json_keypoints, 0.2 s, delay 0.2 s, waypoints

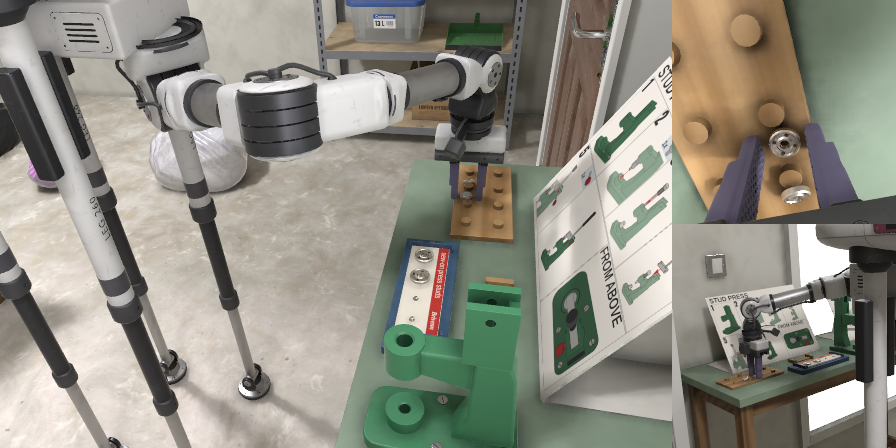R 715 91 23, 1 0 -100, -100 -5 -1, 31. Camera 776 -756 596, -27 75 -60, 95 29 -8
{"arm": {"points": [714.0, 90.4, 143.0, 740.4, 92.2, 23.2, 689.4, 89.8, 22.8]}}

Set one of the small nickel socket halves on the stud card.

{"arm": {"points": [714.3, 90.6, 142.9, 733.4, 91.6, 23.0, 696.4, 90.3, 22.8]}}
